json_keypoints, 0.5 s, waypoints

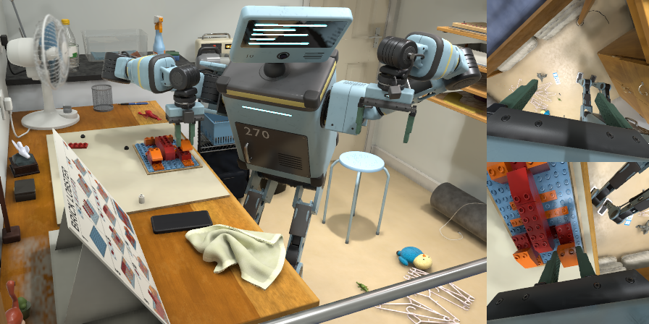R 342 -204 81, 1 -1 -100, -74 67 -1, 30. L 333 384 226, 0 0 -100, 0 -100 0, 110. Base. Camera 1498 499 645, -83 -36 -42, -41 91 5
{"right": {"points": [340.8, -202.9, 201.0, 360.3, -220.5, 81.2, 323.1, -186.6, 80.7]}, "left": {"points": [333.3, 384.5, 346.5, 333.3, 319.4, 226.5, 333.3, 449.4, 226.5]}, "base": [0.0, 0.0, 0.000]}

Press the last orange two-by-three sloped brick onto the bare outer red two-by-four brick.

{"right": {"points": [341.1, -203.1, 192.1, 348.8, -210.4, 72.2, 333.6, -196.5, 72.1]}, "left": {"points": [333.0, 384.3, 346.7, 333.1, 319.3, 226.7, 333.1, 449.3, 226.7]}}
